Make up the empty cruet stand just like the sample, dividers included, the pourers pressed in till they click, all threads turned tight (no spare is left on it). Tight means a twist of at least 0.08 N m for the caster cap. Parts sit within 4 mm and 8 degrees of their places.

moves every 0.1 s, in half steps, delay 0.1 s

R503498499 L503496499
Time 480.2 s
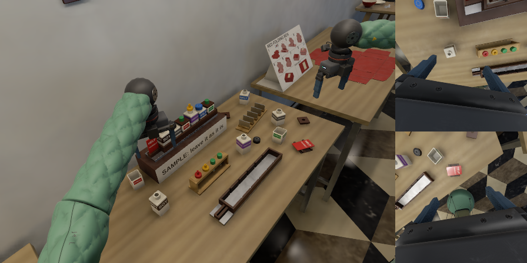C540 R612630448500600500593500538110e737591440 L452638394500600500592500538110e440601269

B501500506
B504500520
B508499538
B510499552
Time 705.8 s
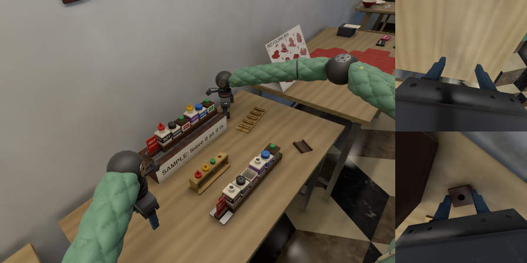C540 R519700519500600500501500600048e631615464 L447659344500600500573500431070e448606217

R503498497500500500491
hold
R503498500
hold
R503494500
R504482499
R509464498
R532446491501498501500e521474505
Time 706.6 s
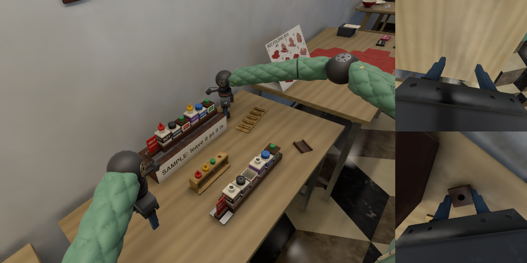C540 R520696518500600500501500600048e632613465 L447659344500600500573500431070e448606217

R556436479501494501500e556462512
R579434465499490501500e580460515
R585436445497488500500
R575442425499484499500
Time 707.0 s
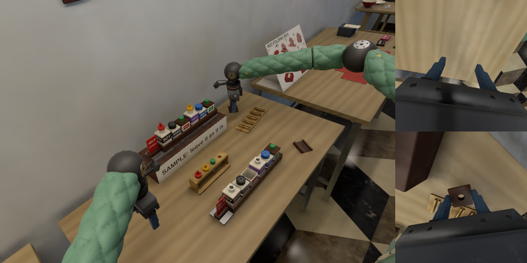C540 R533684512499600501495499600048e651602468 L447659344500600500573500431070e449606217

R558446406499480499500
R533452390499478499500
R511458386499478499500
R494464379499476499500e496478496
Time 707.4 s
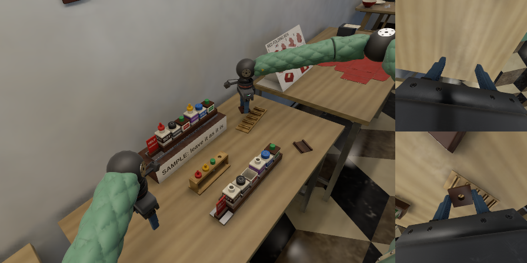C540 R541674490500600501480499598048e664594468 L447659344500600500573500431070e448606217

R486470382497476500500e482478495
R477474381497476500500
R473478379499478501500
R473482377500478500500
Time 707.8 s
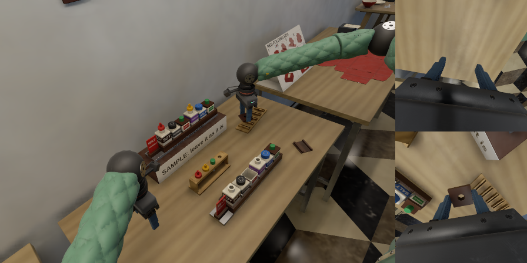C540 R537669465500600500464500593048e662589467 L447659344500600500573500431070e448606218

R476484380500476500500
R479488380499476499500
R482490377497476500500
R487494377499476501500e448490490
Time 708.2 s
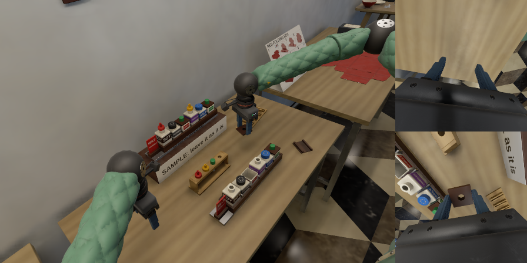C540 R532667440500600500448500586048e653586466 L447659344500600500573500431070e448605218

R493498378500476500500
R497504377500476500500
R500512380500476500500
R505520394499480501500
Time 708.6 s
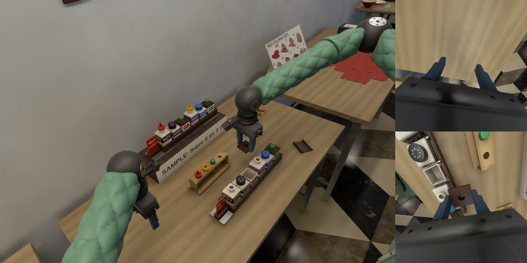C540 R531669414500600501434499575048e643584463 L447659344500600500573500431070e448605218

R508524413497484500500
R509532438497488500500
R506536465500492500500
R504532483
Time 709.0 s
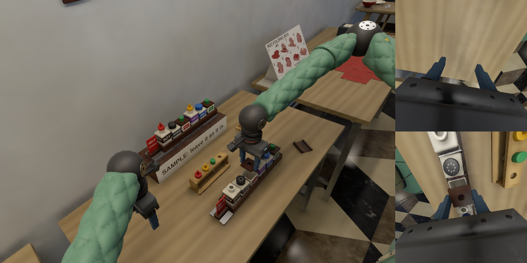C540 R532676401500600500427500569048e637587462 L447659344500600500573500431070e448605218

R503522495
R503514500
R503508500
R503502500
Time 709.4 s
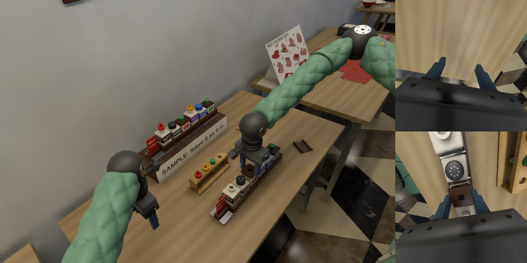C540 R532680400500600500427500568048e636589462 L447659344500600500573500431070e448605218

R503500500
hold
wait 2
R503500500
R503502500e490504498
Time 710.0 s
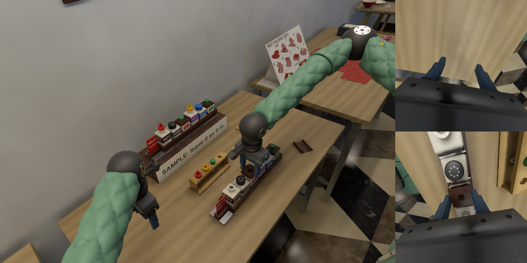C540 R532680400500600500427500568048e636589462 L447659344500600500573500431070e448605218

R501504499e492504500
R501506499
R501508499
R503508500
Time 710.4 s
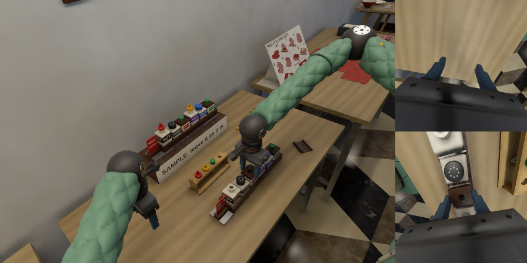C540 R532682400500600500427500569048e635590462 L447659344500600500573500431070e448605218

R503506500
hold
hold
hold
hold
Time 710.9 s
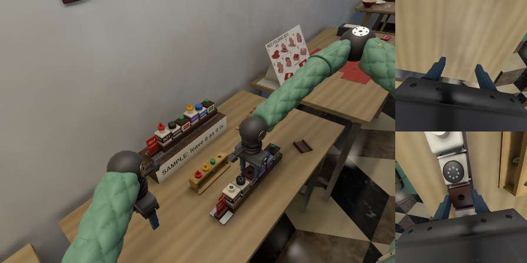C540 R532683400500600500427500569048e635590462 L447659344500600500573500431070e448605218

R501498499499500501510
R501498499499500501508
hold
hold
R503488500
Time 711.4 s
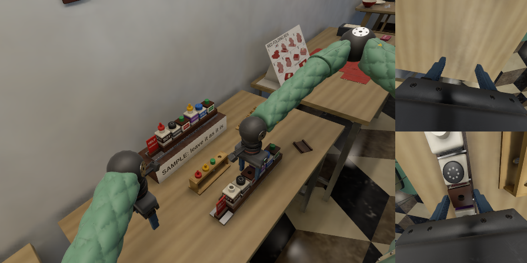C540 R531683400500600500427500569056e635591463 L447659344500600500573500431070e448605218

R503474500
R494458505500498500500
R479448513500494500500
R456448526500490500476
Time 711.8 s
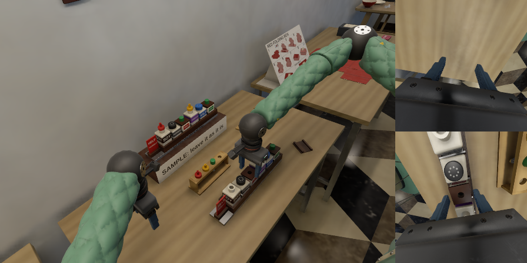C540 R530677401500600500426500568056e636587462 L447659344500600500573500431070e448605218

R430454541500484500500
R412468552500480500500e442506482
R406482554500480500500
R412494552501480501500
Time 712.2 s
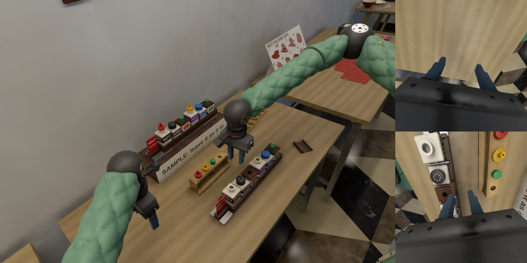C540 R515670410500600499419501558032e626587459 L447659344500600500573500431070e448605218

R424508547501482501500
R443518535501486501500
R463528522501492501500
R484530512501496501500
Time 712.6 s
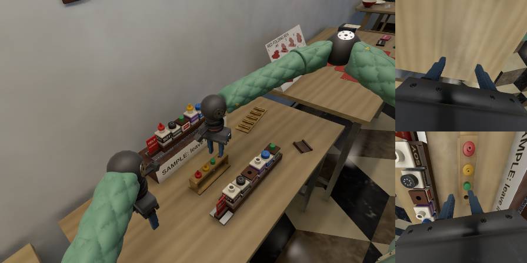C540 R499672418501600499413501549032e618592456 L447659344500600500573500431070e448605218

R494526505
R500518500
R501510499
R503506497
